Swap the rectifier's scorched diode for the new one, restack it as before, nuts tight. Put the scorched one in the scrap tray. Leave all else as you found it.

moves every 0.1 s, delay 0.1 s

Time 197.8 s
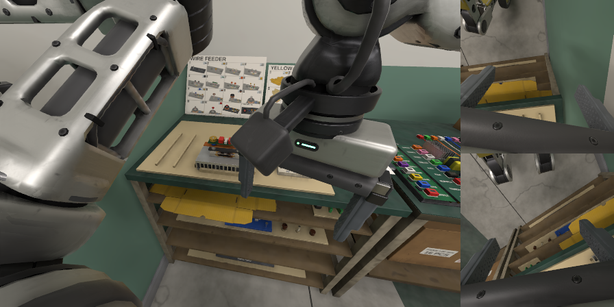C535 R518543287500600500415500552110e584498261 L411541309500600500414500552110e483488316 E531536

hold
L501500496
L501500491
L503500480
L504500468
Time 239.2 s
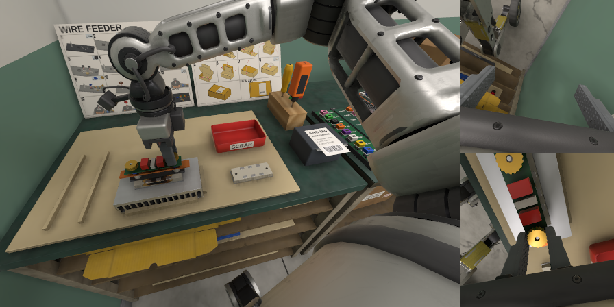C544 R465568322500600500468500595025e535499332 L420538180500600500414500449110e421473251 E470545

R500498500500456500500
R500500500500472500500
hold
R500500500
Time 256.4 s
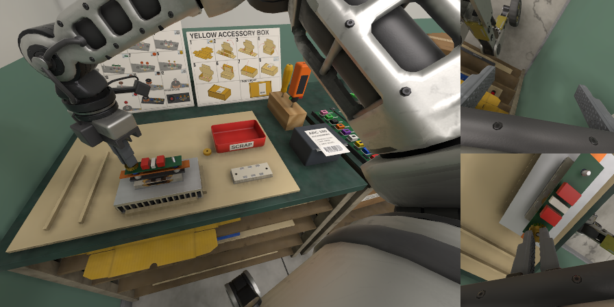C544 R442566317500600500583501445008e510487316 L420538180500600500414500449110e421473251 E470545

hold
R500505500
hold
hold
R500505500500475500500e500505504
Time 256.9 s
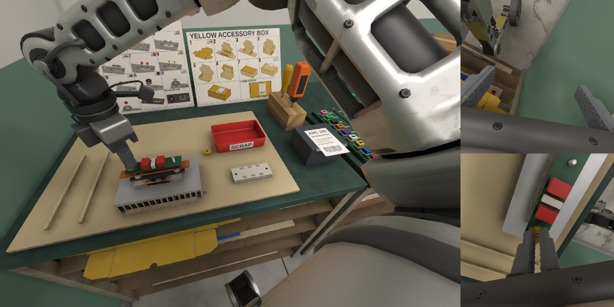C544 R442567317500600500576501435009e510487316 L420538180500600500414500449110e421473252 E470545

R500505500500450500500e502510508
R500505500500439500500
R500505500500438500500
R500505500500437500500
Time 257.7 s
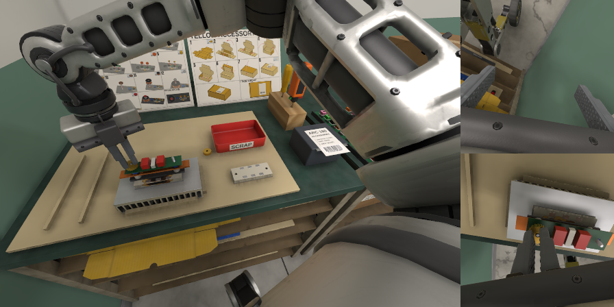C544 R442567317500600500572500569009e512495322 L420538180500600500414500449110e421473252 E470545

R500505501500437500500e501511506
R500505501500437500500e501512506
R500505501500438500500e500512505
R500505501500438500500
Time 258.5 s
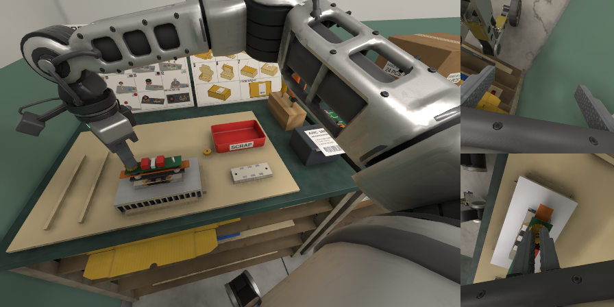C544 R442567317500600500417500555009e513504326 L420538180500600500414500449110e421473252 E470545

R500505501500438500500e501509503
R499505500500437500500e500507502
R499505500500437500500
R499505500500438500500
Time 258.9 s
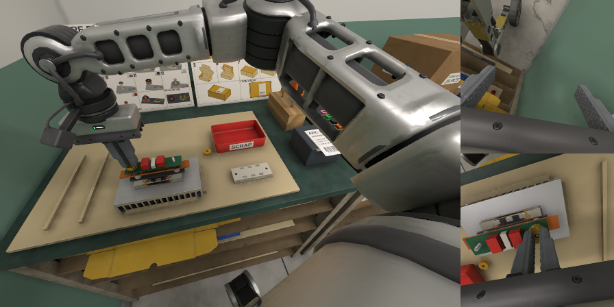C544 R442567317500600500409500459009e513508328 L420538180500600500414500449110e421473252 E470545

R500504501500442500500
R500501501500462500500
R500498501500489500500
R500497501500522500500
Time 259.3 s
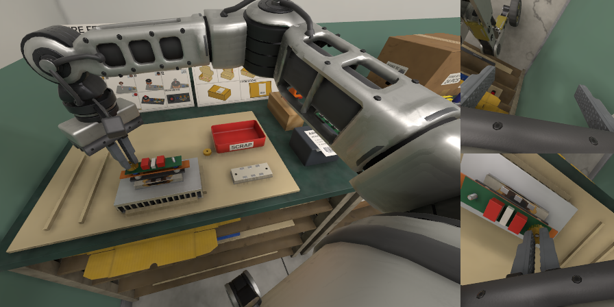C544 R442567317500600500452500412008e513510328 L420538180500600500414500449110e421473251 E470545

R500497500500547500500
R500499500500558500500e499490497
R499500500500561500500
R500500500500561500500
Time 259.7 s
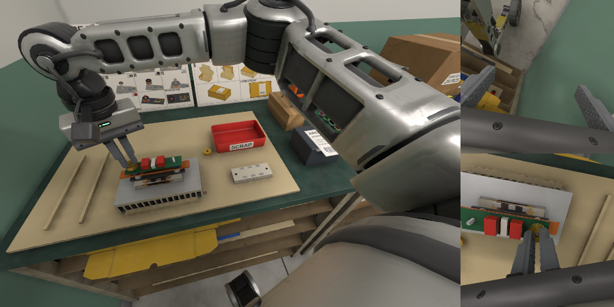C544 R442566317500600500413500450008e513507327 L420538180500600500414500449110e421473251 E470545

R500500500500561500500
R500500501500561500500
R500501500500561500500
R500500500500561500500e500489496
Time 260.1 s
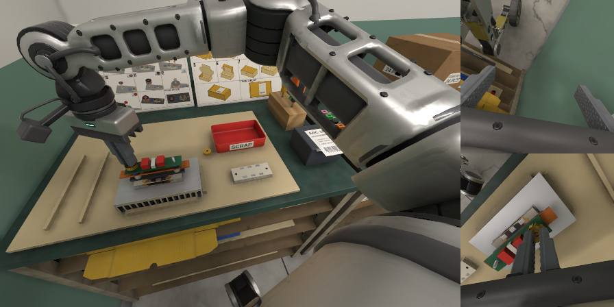C544 R442566317500600500412500547008e513504326 L420538180500600500414500449110e421473252 E470545

R500500500500561500500
R500500500500561500500
R500500500500561500500
R500500500500561500500
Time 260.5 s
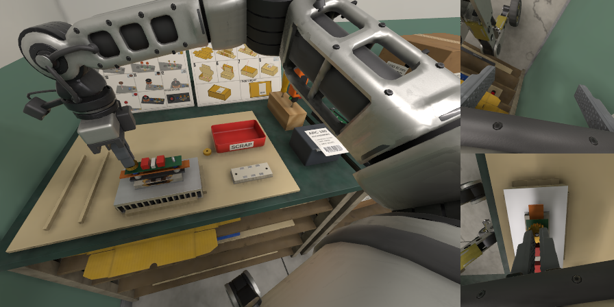C544 R442566317500600500482500598008e513499324 L420538180500600500414500449110e421473251 E470545

R500500500500561500500e498487493
R500500500500561500500
R500500500500561500500
R500500499500561500500
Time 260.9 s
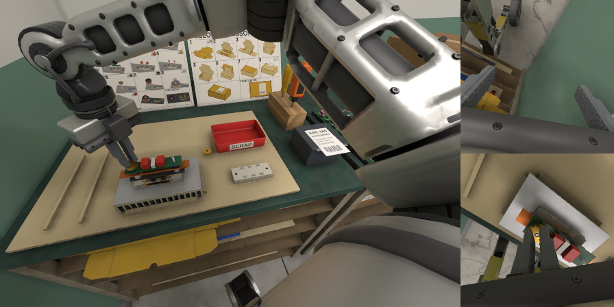C544 R442566317500600500557500582008e512495322 L420538180500600500414500449110e421473252 E470545

R500500500500561500500
R500500500500561500500
R500500500500561500500e495485488
R500500500500561499500
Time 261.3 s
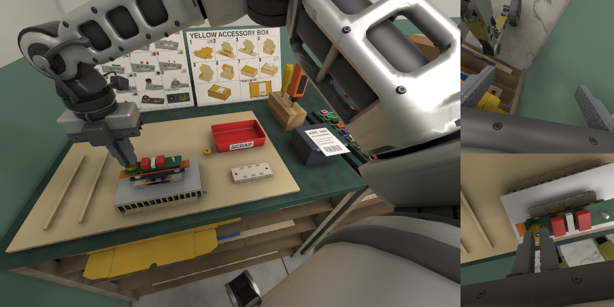C544 R442566317500600500600500507008e512490319 L420538180500600500414500449110e421473252 E470545

R500500500500557500500
R500504500500536500500
R500507500500509500500
R500506500500477500500
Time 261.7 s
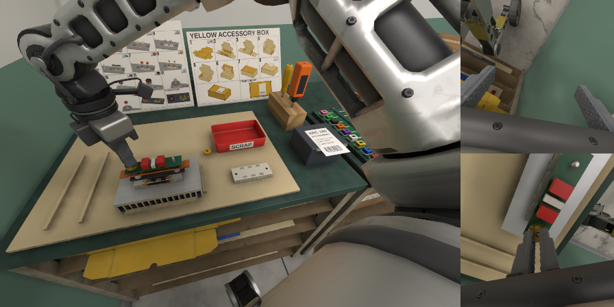C544 R442567317500600500577500436008e509486315 L420538180500600500414500449110e421473252 E470545

R500505500500452500500
R500505500500440499500
R500505500500438500500
R500505500500437500500
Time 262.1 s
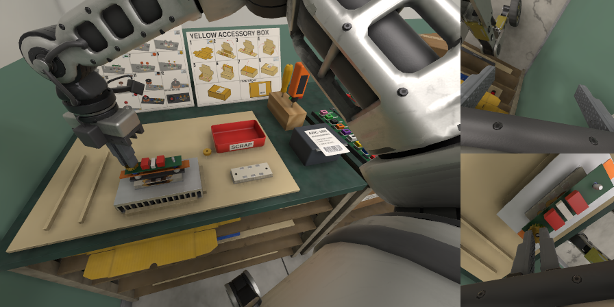C544 R442567317500600500600500497008e511491319 L420538180500600500414500449110e421473252 E470545

R501505500500437500500
R501505501500437500500e502512508
R500505501500438500500
R500505501500438500500
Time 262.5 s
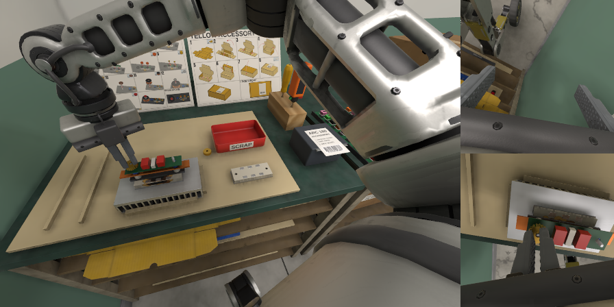C544 R442567317500600500564500577008e512496323 L420538180500600500414500449110e421473252 E470545

R500505501500437500500
R500505501500437500500
R500505501500438500500
R500505501500438500500
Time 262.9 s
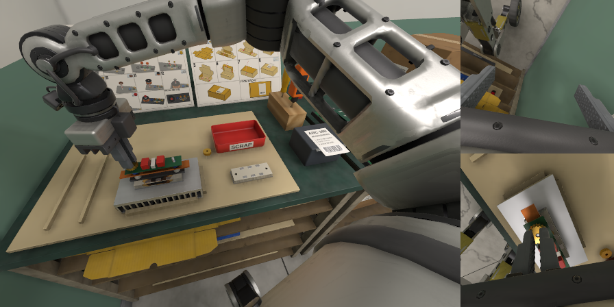C544 R442567317500600500491500600008e513500325 L420538180500600500414500449110e421473252 E470545

R500505501500438500500e501510504
R499505501500437500500e500509503
R499505501500437500500e500510503
R499505501500438500500e500512504
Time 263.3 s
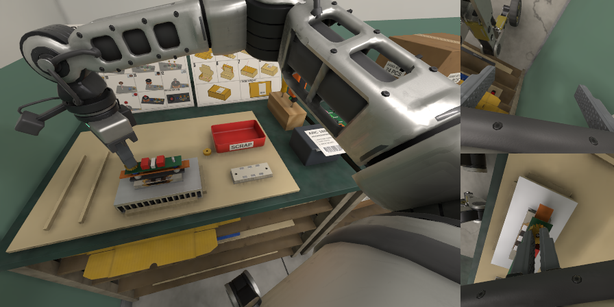C544 R442567317500600500417500556009e513503326 L420538180500600500414500449110e421473252 E470545

R499505501500438500500e500510503
R499505500500437500500
R500505501500437500500
R500505501500438500500
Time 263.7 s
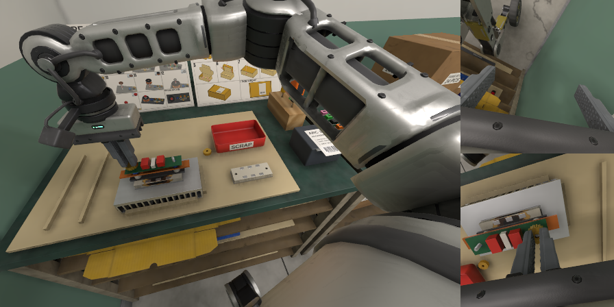C544 R442566317500600500409500459009e513507328 L420538180500600500414500449110e421473252 E470545

R500504501500442500500
R499501501500462500500
R499498501
R499497501
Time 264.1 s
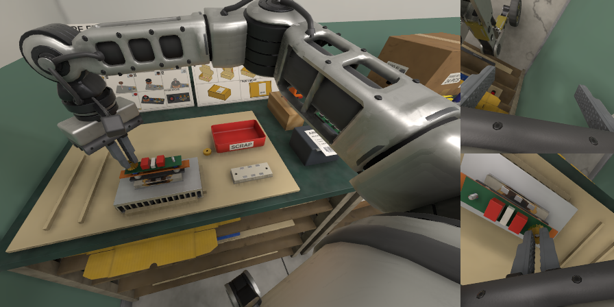C544 R442566317500600500451500413008e513509328 L420538180500600500414500449110e421473252 E470545

hold
hold
hold
R501500500500524500500
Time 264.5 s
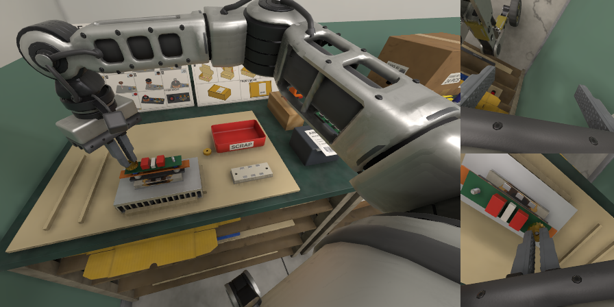C544 R442566317500600500453500411008e513509328 L420538180500600500414500449110e421473251 E470545

R501500500500549500500e500491498
R500500500500560500500
R499500500500561500500
R500500500500561500500
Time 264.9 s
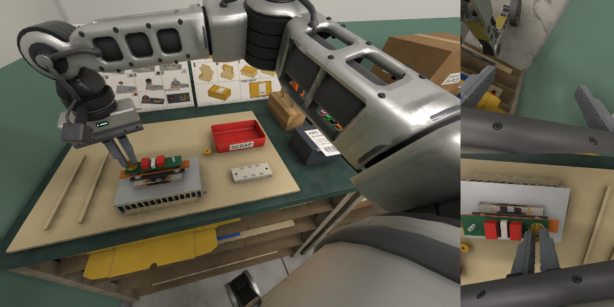C544 R442566317500600500404500471008e513506327 L420538180500600500414500449110e421473252 E470545

R500500500500561500500
R500500500500561500500
R500500500500561500500e500489496
R500500500500561500500
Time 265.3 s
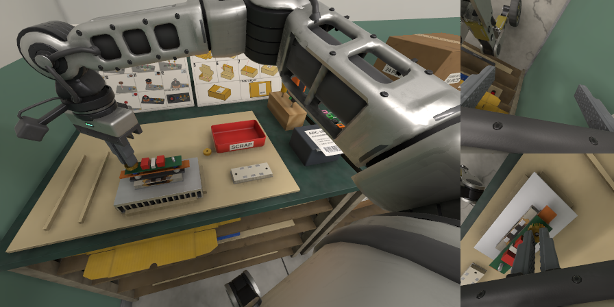C544 R442566317500600500418500557008e513503326 L420538180500600500414500449110e421473251 E470545

R500500500500561500500
R500500500500561500500
R500500500500561500500
R500500500500561500500e499487494
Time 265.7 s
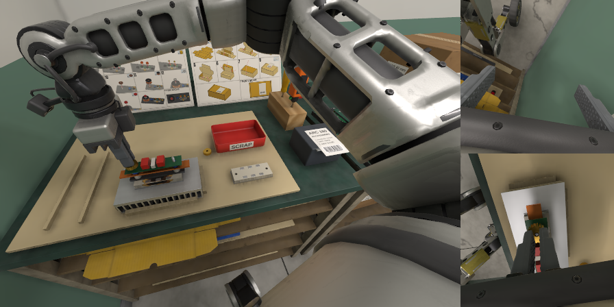C544 R442566317500600500493500600008e513499324 L420538180500600500414500449110e421473251 E470545

R500500500500561500500
R500500500501561500500
R500500500500561500500
R500500499500561500500
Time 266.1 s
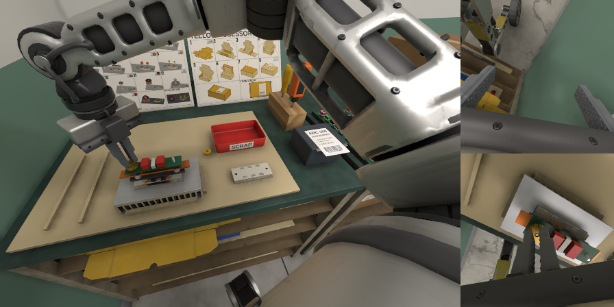C544 R442566317500600500565500576008e512495322 L420538180500600500414500449110e421473251 E470545

R500500500500561500500
R500500500500561500500e496486489
R500500500500561500500
R500500500500561500500
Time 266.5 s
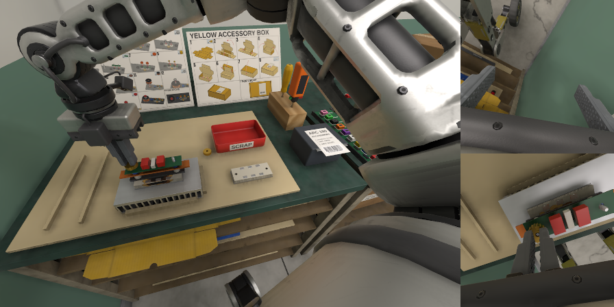C544 R442566317500600500600500496008e511490319 L420538180500600500414500449110e421473251 E470545

R500500500500557500500
R500504500500536500500
R500507500500509500500
R500506500500477500500
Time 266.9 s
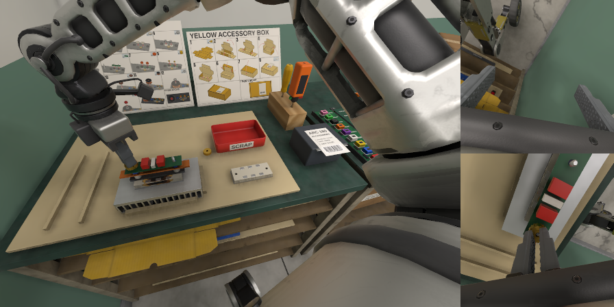C544 R442566317500600500578500437009e509486315 L420538180500600500414500449110e421473252 E470545

R500505500500452499500
R500505500500441499500
R500505500500438500500
R501505500500437500500
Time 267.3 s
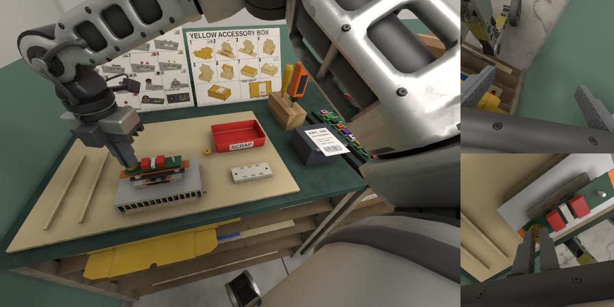C544 R442566317500600500600500497009e510489318 L420538180500600500414500449110e421473252 E470545

R501505501500437500500e503512509
R501505501500437500500
R500505501500438500500
R500505501500438500500
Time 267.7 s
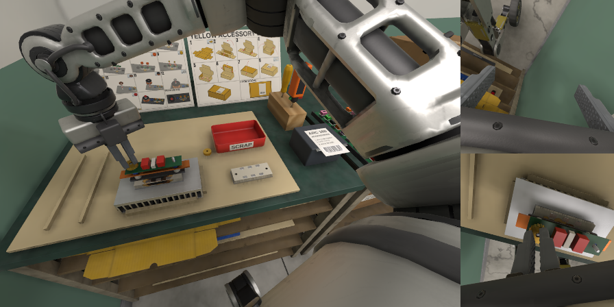C544 R442566317500600500556500583008e512495322 L420538180500600500414500449110e421473252 E470545

R500505501500437500500
R500505501500437500500
R500505501500438500500
R500505501500438500500e501510504
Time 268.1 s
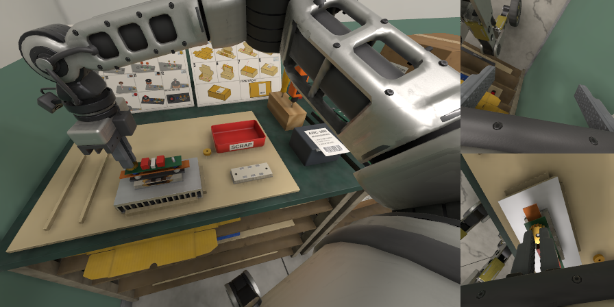C544 R442566317500600500480500598009e513499325 L420538180500600500414500449110e421473252 E470545

R500505501500438500500e500510504
R499505501500437500500e500511504
R499505501500437500500e500511504
R499505501500438500500e501512504
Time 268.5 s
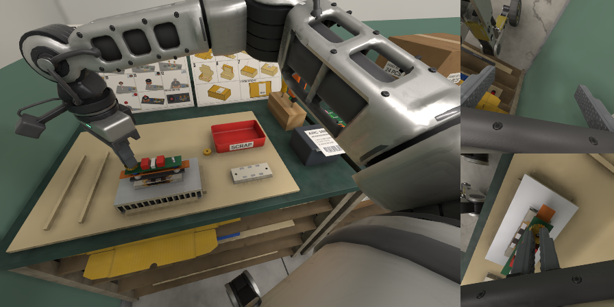C544 R442566317500600500411500546009e513503326 L420538180500600500414500449110e421473252 E470545

R499505501500438500500e500510503
R499505501500437500500
R499505500500437500500
R499505500500438500500
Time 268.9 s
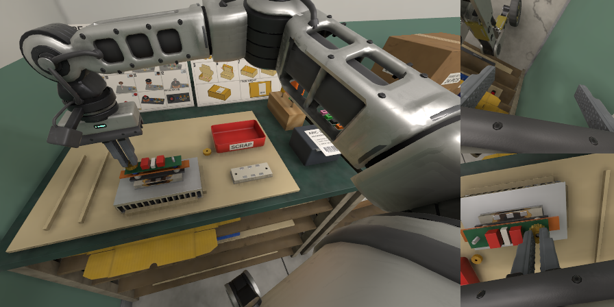C544 R442566317500600500409500459008e513506327 L420538180500600500414500449110e421473252 E470545

R500504501500442500500
R500501501500462500500
R499498501500489500500
R499497501500522500500
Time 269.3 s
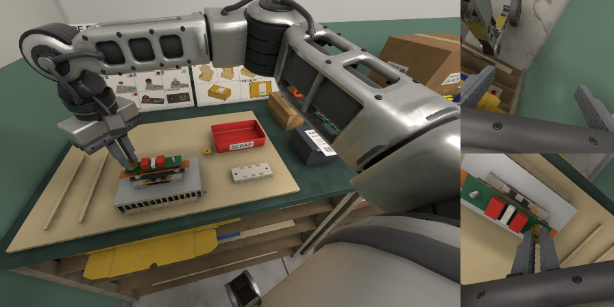C544 R442566317500600500453500412008e514509328 L420538180500600500414500449110e421473251 E470545

R500497500500547500500e500491498
R500499500500558500500
R500500500500561500500
R500501501500561500500
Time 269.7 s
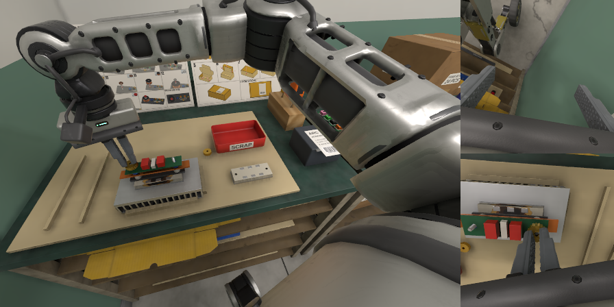C544 R442566317500600500404500471008e513506327 L420538180500600500414500449110e421473251 E470545

R500500500500561500500
R500500500500561500500e500489496
R500500500500561500500
R500500500500561500500
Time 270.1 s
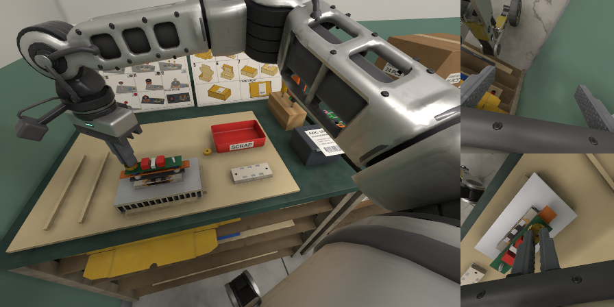C544 R442566317500600500412500547008e513503326 L420538180500600500414500449110e421473251 E470545

R500500500500561500500
R500500500500561500500
R500500500500561500500e499488495
R500500500500561500500
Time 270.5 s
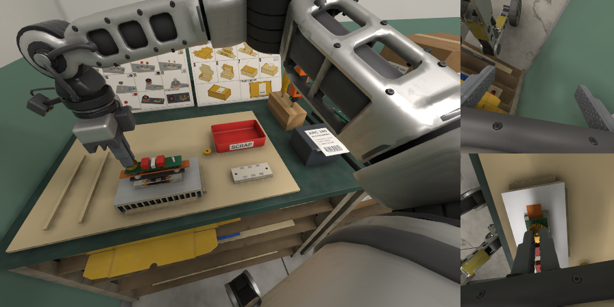C544 R442566317500600500493500600008e513498324 L420538180500600500414500449110e421473251 E470545

R500500500500561500500
R500500500500561500500
R500500500500561500500
R500500500500561500500e497486490
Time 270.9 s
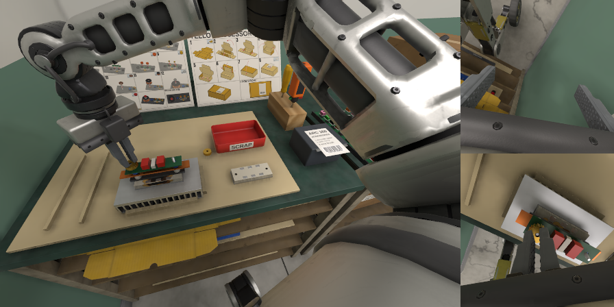C544 R442566317500600500574500568008e512494322 L420538180500600500414500449110e421473251 E470545

R500500500500561500500
R500499500500561500500
R500500500500561499500
R500500500500561500500
